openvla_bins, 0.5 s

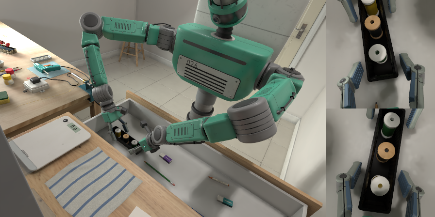R -208 127 967, 31 91 28, -60 41 -69, 69. L -120 179 920, -59 35 73, 60 -41 69, 68. Base. Camera 737, 14 -79 -60

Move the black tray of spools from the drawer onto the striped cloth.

128 129 128 128 128 128 84 127 129 129 128 128 128 86 128 128 128
